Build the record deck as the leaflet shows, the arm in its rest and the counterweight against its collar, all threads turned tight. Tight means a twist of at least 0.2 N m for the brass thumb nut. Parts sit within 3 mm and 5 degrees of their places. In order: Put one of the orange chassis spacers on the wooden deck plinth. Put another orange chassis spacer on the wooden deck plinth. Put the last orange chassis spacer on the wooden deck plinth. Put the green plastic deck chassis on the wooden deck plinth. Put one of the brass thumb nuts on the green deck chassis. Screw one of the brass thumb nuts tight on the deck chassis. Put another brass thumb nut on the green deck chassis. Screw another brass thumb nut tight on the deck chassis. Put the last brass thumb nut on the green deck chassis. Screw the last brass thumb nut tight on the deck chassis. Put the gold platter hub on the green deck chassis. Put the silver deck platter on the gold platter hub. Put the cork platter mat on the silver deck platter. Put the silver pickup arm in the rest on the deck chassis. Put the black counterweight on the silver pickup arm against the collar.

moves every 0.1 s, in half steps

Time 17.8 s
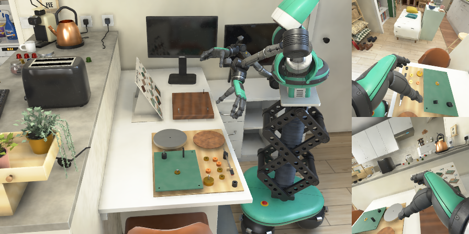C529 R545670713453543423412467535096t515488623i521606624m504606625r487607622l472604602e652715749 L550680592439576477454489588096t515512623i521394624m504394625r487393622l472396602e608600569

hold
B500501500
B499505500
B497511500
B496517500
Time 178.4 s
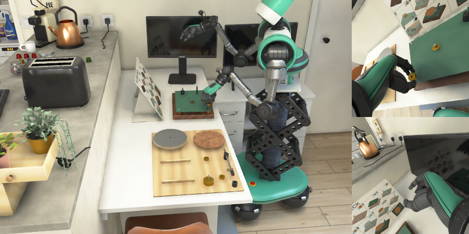C529 R508663803432564465454499589020t514523624i515571626m507544574r490540566l478539559e605699805 L543734709499600499596501526019t514471624i524437625m506436625r490457556l478458551e617718655

L495510496
L494514494
L495516496
L499518498
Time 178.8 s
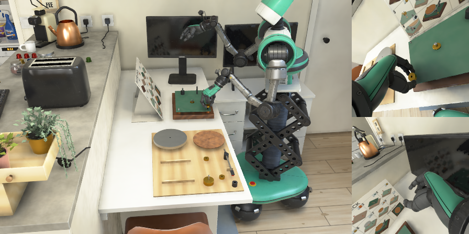C529 R508663803432564465454499589020t514523624i515571626m507544574r490540566l478539559e605699805 L542736708499600499596501526019t514471624i524437625m506436625r490457556l478458551e618718654

L502514499
L500510500
L500506500
Lt502487497
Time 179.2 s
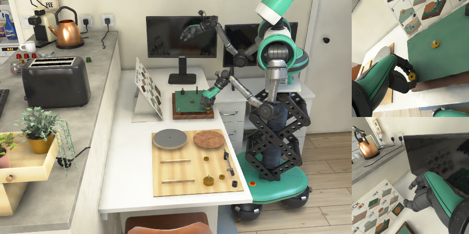C529 R508663803432564465454499589020t514523624i515571626m507544574r490540566l478539559e605699805 L542739709499600499596501526019t514471624i524437625m506437625r490457556l478458551e619718653

Lt502488497m500504499
hold
L499500498500506500500
L499500498500540500500
L499500498500574500500t501487496
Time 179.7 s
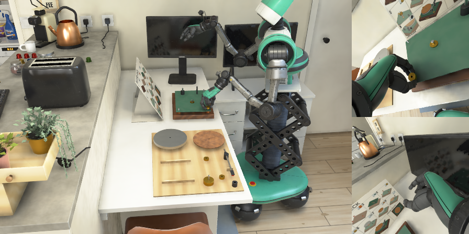C529 R508663803432564465454499589020t514523624i515571626m507544574r490540566l478539559e605699805 L542739708499600499599501515019t515471624i524437625m506437625r490457556l478458551e619717650

L499500498501592502500t501485496i498507498m500504498e482458391
L499500498503596501500t501483495i498508498m500505498
L499500498502596499500i498509497
L499500498502596499500t500483495
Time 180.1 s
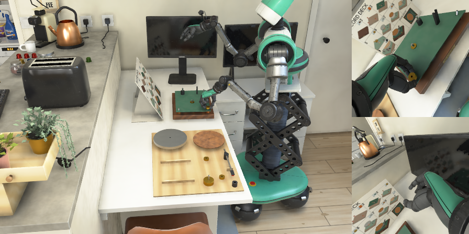C529 R508663803432564465454499589020t514523624i515571626m507544574r490540566l478539559e605699805 L542739708499600499586501449019t516471624i523436625m506437624r490457556l478458551e612707629

L499500498502596499500
L499500498503594501500
L499500498503594501500
L499500498502596499500e441476504
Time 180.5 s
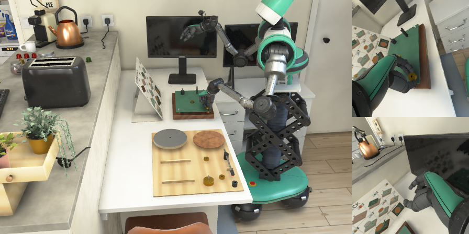C529 R508663803432564465454499589020t514523624i515571626m507544574r490540566l478539559e605699805 L542739708499600500534501406019t516470624i523436625m506437625r490457556l478458551e600695619

L497500499502596499500
L498500501502590499500t499488497i499508498m500505499
L498498501502558499500t500496499i500503499m500502499
Lt500501500i500499500m500499500
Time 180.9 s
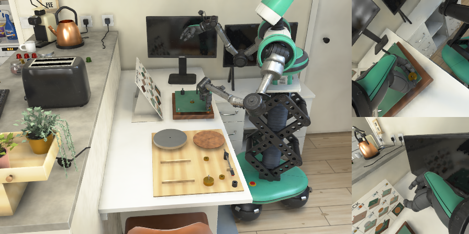C529 R508663803432565465454499589020t514523624i515571626m507544574r490540566l478539559e605699805 L542739708500600501476501403019t516471624i524436625m506437625r490457556l478458551e589694624

L500500500t500501500i500498500
L500500500500502500500t499502500i499498500m500498500
Lt500502500i500498500m500497500
Lt500506500i500495500m500494500r500501501l500501501
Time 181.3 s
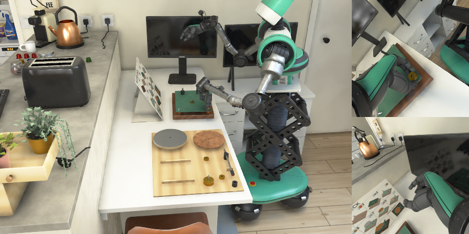C529 R508663803432564465454499589020t514523624i515571626m507544574r490540566l478539559e605699805 L542739708500600501474501403024t516473624i523433626m506434625r490457556l478458551e589694625

Lt499509500i500492500m500491500r500503503
Lr500502506l501502505
Lm501495500l501501504
Lr500500503
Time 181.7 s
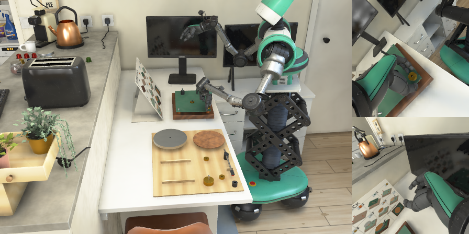C529 R508663803432564465454499589020t514523624i515571626m507544574r490540566l478539559e605699805 L542739708500600501474501403040t515481624i523425626m506426625r490460561l479460555e589694625

Lr500500502l501501503
Lr500500502
L502498499l500501503
Lr500500502
L500498500r500500502
Lr500500502l500500501
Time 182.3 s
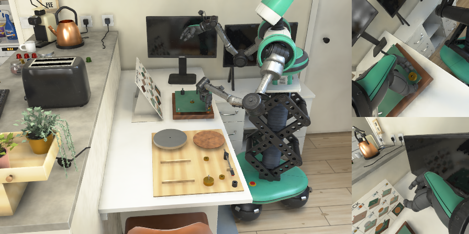C529 R508663803432564465454499589020t514523624i515571626m507544574r490540566l478539559e605699805 L542739708500600501474501403042t515482624i523425626m507425625r490460564l479461559e589694625

hold
hold
L507496512
L511494521
L503496524
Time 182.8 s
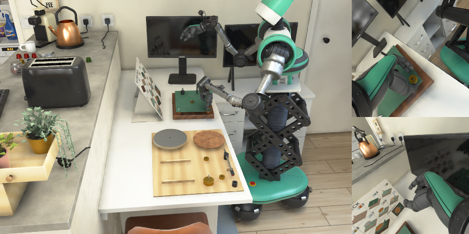C529 R508663803432564465454499589020t514523624i515571626m507544574r490540566l478539559e605699805 L543738710500600501474501403042t515482624i523425626m507425625r490460566l478461559e588694626

L490498522
L491498527
L501498532t498494500
L511500533t499490500
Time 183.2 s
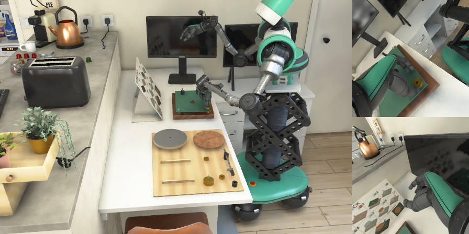C529 R508663802432565465454499589020t514523624i515571626m507544574r490540566l478539559e605699805 L541738714500600501474501403051t515491625i523425626m507425625r490460566l478461559e586696629

L522500529t501485500
L529500517t506482499
L533500503t511483499
L526502484t514490499
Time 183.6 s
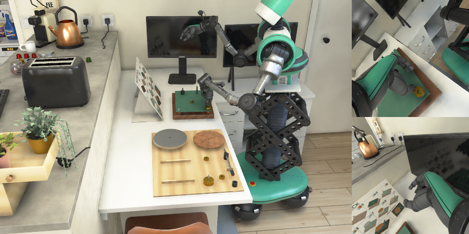C529 R508663803432565465454500589020t514523624i515571626m507544574r490540566l478539559e605699805 L544738719499600501473501404039t506479623i523425626m507425625r490460566l478461559e587697630

L514502470t510497500
L501500467t501505501
L489502471t498509502
L480500479t495510502
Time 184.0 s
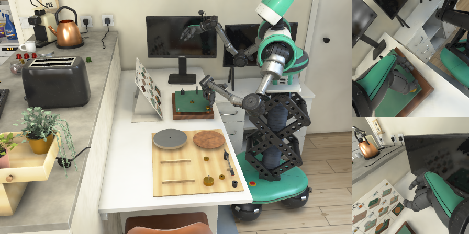C529 R508663803432564465454499589020t514523624i515571626m507544574r490540566l478539559e605699805 L547738713500600502474502403033t521473623i523425626m507425625r490460566l478461559e589695626

L474502485t493511501
L474502500t491510501
L477500516500500500500t491506500
L489500528t494502500
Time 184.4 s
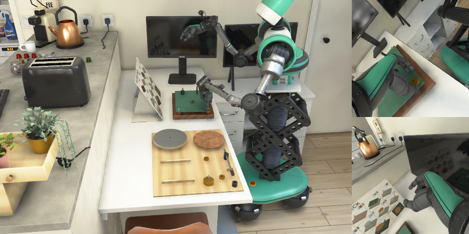C529 R508663803432564465454499589020t514523624i515571626m507544574r490540566l478539559e605699805 L543739712500600501474501403046t515486625i523425626m507425625r490460566l478461559e587695627

L501500532t497498499
L512498530t500494499
L520498525t502490500
L527498514t506487500
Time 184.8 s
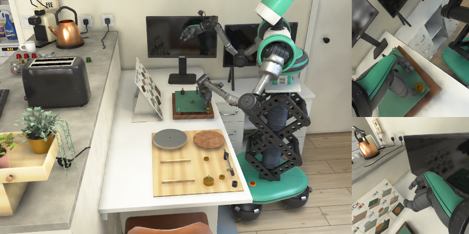C529 R508663803432565465454499589020t514523624i515571626m507544574r490540566l478539559e605699805 L543738718499600501474501403051t504491623i523425626m507425625r490460566l478461559e586697631

L532500502t511487500
L527502486t514490500
L518502472t516495501
L503504463t514502501
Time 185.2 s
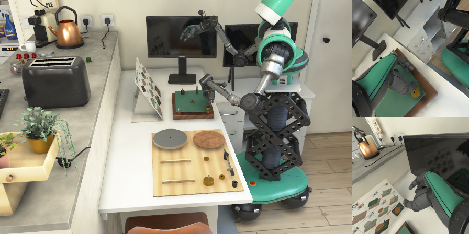C529 R508663803432564465454500589020t514523624i515571626m507544574r490540566l478539559e605699805 L547738717500600501474501404033t515473623i523425626m507425625r490460566l478461559e588696628

L491504466t507505502
L481504474t504510502
L476504484t499511502
L477500500t496509501
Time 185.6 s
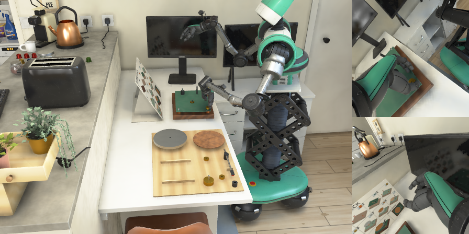C529 R508663803432564465454499589020t514523624i515571626m507544574r490540566l478539559e605699805 L544739711500600501474501403039t523479624i523425626m507425625r490460566l478461559e589695625

L482498516t495506501
L491498527t494502500
L499498533t493498500
L510498531t492492499
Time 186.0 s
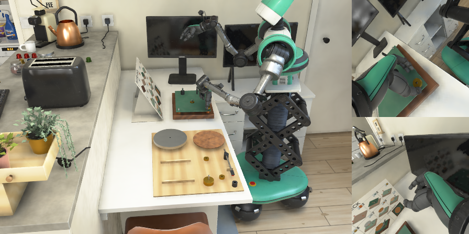C529 R508663802432565465454499589020t514523624i515571626m507544574r490540566l478539559e605699805 L542739715500600501475501403056t519495625i523425626m507425625r490460566l478461559e586696629

L521500530t493485499
L529500520t498480499
L532500506t506477500
L528502488t513480500
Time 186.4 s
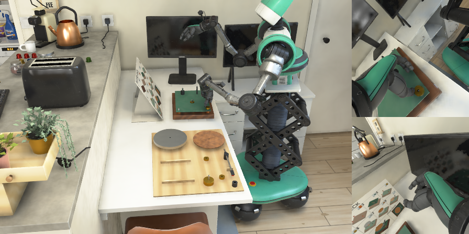C529 R508663803432565465454499589020t514523624i515571626m507544574r490540566l478539559e605699805 L545738719499600501474501404044t501484622i523425626m507425625r490460566l478461559e586697630

L519504474t515486500
L507504465t514495501
L492502468t509502501
L481502477t506508502
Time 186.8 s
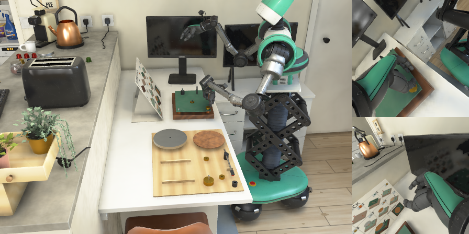C529 R508663803432564465454499589020t514523624i515571626m507544574r490540566l478539559e605699805 L547738713500600502474501403025t518465621i523425626m507425625r490460566l478461559e589695626

L476504484t503514503
L475504497t497518504
L477504512t494519504
L483504522t489519503
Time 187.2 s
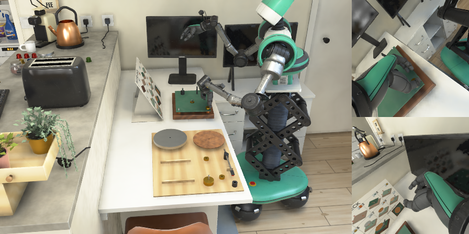C529 R509663803432564465454499589020t514523624i515571626m507544574r490540566l478539559e605699805 L544738712500600501474501403031t530471622i523425626m507425625r490460566l478461559e587695627

L492506529t485517502
L502508529t482512501
L511510526t481504500
L518508515t482494500
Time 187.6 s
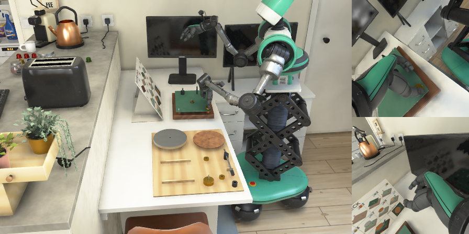C529 R508663803432564465454499589020t514523624i515571626m507544574r490540566l478539559e605699805 L544738718500600500475500403060t523500624i523425626m507425625r490460566l478461559e586697631

L520508502t485486500
L517508489t485480499
L509508480t489476499
L499508475t493475498
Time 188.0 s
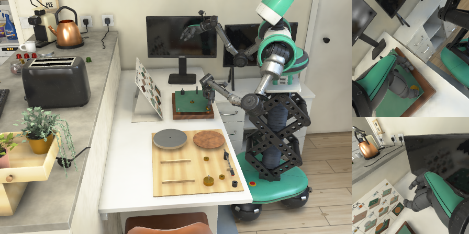C529 R508663803432564465454499589020t514523624i515571626m507544574r490540566l478539559e605699805 L547738715499600500475499403055t509495624i523425626m507425625r490460566l478461559e588696627

L490508473t497477498
L481508481t500480498
L478508490t501485498
L478508506t502490499
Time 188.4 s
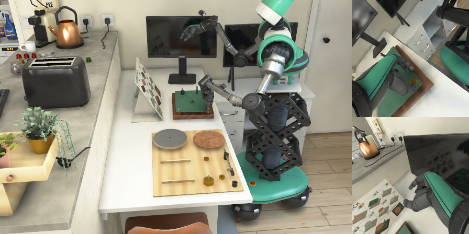C529 R508663803432564465454499589020t514523624i515571626m507544574r490540566l478539559e605699805 L544738711499600500475500403036t509476623i523425626m507425625r490460566l478461559e588694625

L483508518t502494500
L492508529t502496500
L500508535t502496500
L512510535t504495500
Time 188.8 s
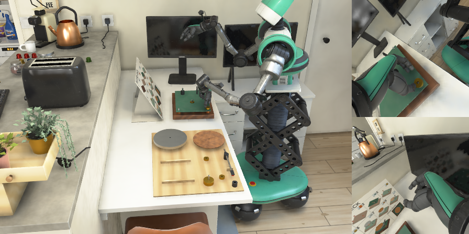C529 R508663803432565465454499589020t514523624i515571626m507544574r490540566l478539559e605699805 L541738715499600500474500403038t509478623i523425626m507425625r490460566l478461559e586696630

L522506529t506496500
L526504512t507500501
L525500499t505503501
L518500484t501506501
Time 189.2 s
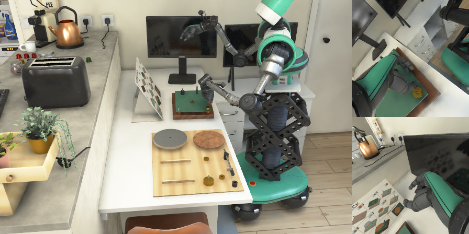C529 R508663803432564465454499589020t514523624i515571626m507544574r490540566l478539559e605699805 L546739718500600501474501403035t516475624i523425626m507425625r490460566l478461559e587697630

L510500475t500506501
L500500469t499508501
L489500467t499511501
L479502473t496513501
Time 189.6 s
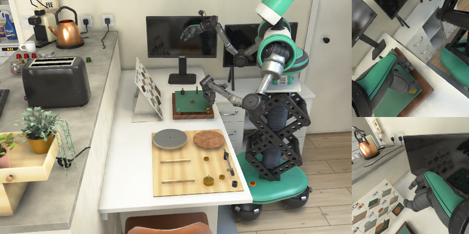C529 R508663803432564465454499589020t514523624i515571626m507544574r490540566l478539559e605699805 L548739714500600501474501403034t519474624i523425626m507425625r490460566l478461559e589695626

L471502480t494513500
L474502481t492510500
L485502479t495503500
L493502485t500497500
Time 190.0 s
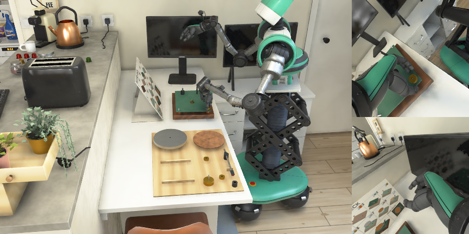C529 R508663803432565465454499589020t514523624i515571626m507544574r490540566l478539559e605699805 L542739709500600501474501403047t513487624i523425626m507425625r490460566l478461559e589694624

Lt502495500
Lt502495500
hold
L500500500500494500500
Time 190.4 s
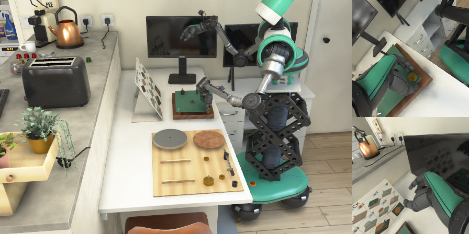C529 R508663803432564465454499589020t514523624i515571626m507544574r490540566l478539559e605699805 L542739708500600501474501403042t515482624i523425626m507425625r490460566l478461559e589694624

L500500500500460500500
L501500497500426500500
L502500499500408500500
L502500499500406500500e557510481
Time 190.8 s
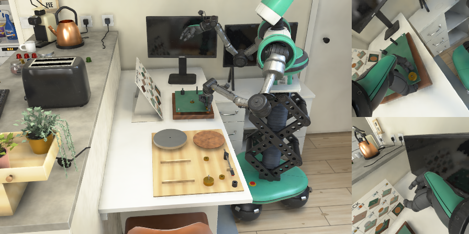C529 R508663803432564465454499589020t514523624i515571626m507544574r490540566l478539559e605699805 L542740708500600500519500402042t515482624i523425626m507425625r490460566l478461559e596693619

L501500502501406502500
L501500502501404502500
L500498500499404503500
L500498500498404501500
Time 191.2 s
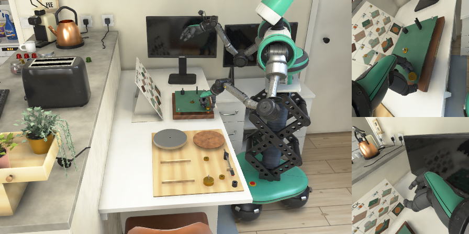C529 R508663803432564465454499589020t514523624i515571626m507544574r490540566l478539559e605699805 L542740708499600501577501436042t515482624i523425626m507425625r490460566l478461559e608701622

L500498500498404501500
L501500502498404501500
L501500502498404501500
L501498502498410501500
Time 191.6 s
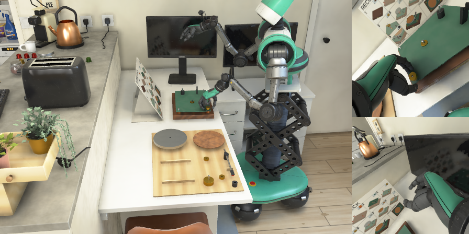C529 R508663803432565465454499589020t514523624i515571626m507544574r490540566l478539559e605699805 L542739708499600501600501492042t515482624i523425626m507425625r490460566l478461559e616714641

L501498502497442499500
L501498502497478499500
L500500500
hold
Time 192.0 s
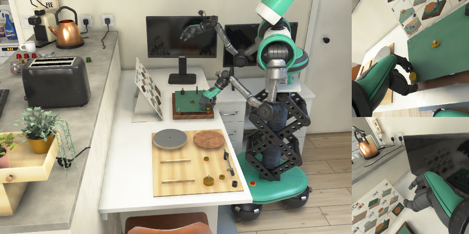C529 R508663803432564465454499589020t514523624i515571626m507544574r490540566l478539559e605699805 L542739708499600499597501526042t515482624i523425626m507425625r490460566l478461559e617717651

hold
L499502503
L496506505t500497500i500503500m500502500
Lt500492500i500509500m500508500
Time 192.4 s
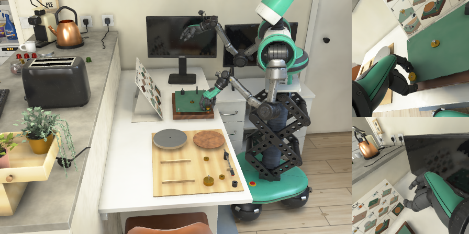C529 R508663803432564465454499589020t514523624i515571626m507544574r490540566l478539559e605699805 L542740709499600499597501526041t515481624i523425626m507425625r490460566l478461559e617717651

Lt500488500i500512500m500511500
Lt500489500i500508500m500511500
Lt501491498i500505499m500503499
Lt502481494i499508497m499507497r500500497l501499498
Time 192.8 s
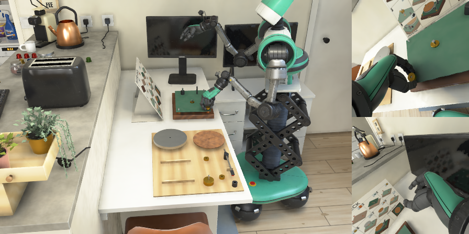C529 R508663803432564465454499589020t514523624i515571626m507544574r490540566l478539559e605699805 L542740709499600499597501526022t515472625i523436626m507435625r490460566l478461559e617717651

L500500500t504470488i498514495m499512494
Lt504469487i498514495m499513494l501499497
Lt504469486i498515494m500513494r500500497l501500497
Lt504468486i498517494m500515494
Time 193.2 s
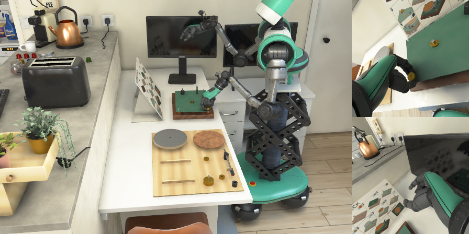C529 R508663803432564465454499589020t514523624i515571626m507544574r490540566l478539559e605699805 L542740709499600499597501526018t515469624i523437625m506436624r490460563l479460557e617717651

Li498516494r500500497l500500498
L497498499500506500500t503471488i497515495m499514495r500500497l500500498
L499498498500538500500t503472489i497513496m499513495l500500498
L499498498500574500500t502475491i497512497m499511496r500499497l500499498
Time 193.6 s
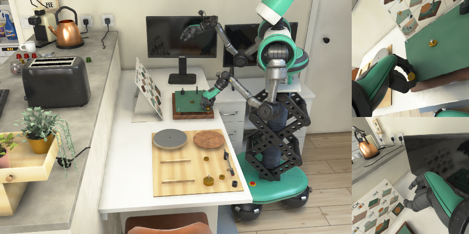C529 R508663803432564465454499589020t514523624i515571626m507544574r490540566l478539559e605699805 L542740709499600499599501515018t515470624i524438625m506436624r490460559l479460554e617716648

L501498497500592500500t502477492i498511497m500509496l500499498e481454394
L501498497503596501500t501480493i499510497m500508497
L501498497503596501500t501482494i499509497m500507497r499499499l500499499
L502498499500596500500t500484495l500499499
